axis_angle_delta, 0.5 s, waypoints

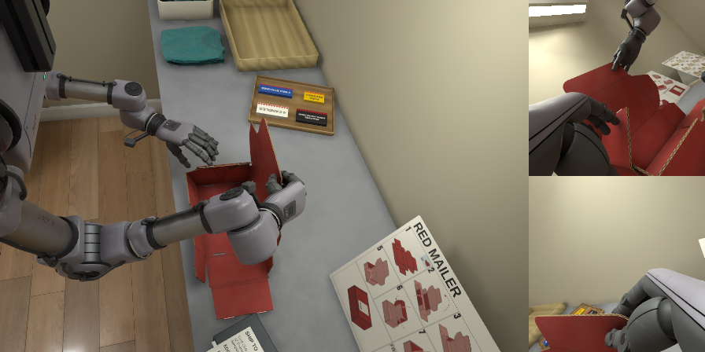R 505 -33 276, -4 86 -50, 99 8 7, 0, tips 14 40 124, 21 53 125, 5 51 125, -11 49 122, -28 47 109. L 343 157 106, 56 -41 -72, -58 42 -69, 90, tips 15 4 125, 26 -102 125, 5 -98 125, -15 -98 122, -38 -95 107. Base. Camera 295 -524 986, 21 56 -80, 98 -18 12

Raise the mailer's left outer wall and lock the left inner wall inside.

right position: -0.3 0.0 -0.7; rotation: -0.28 0.95 -0.10 0.8; thumb: 0.0 3.4 -1.7; index: -0.2 -2.4 -1.3; middle: 0.0 -1.2 -0.6; ring: 0.0 -0.6 -0.3; little: 0.0 -0.1 0.0
left position: -1.1 -2.3 -0.9; rotation: 0.06 0.08 0.99 9.5; gripper: 8.7; thumb: 0.0 -0.1 0.0; index: 0.0 0.6 0.0; middle: 0.0 0.0 0.0; ring: 0.0 0.0 0.0; little: 0.0 -0.2 0.0
base: 0.0 0.0 0.0
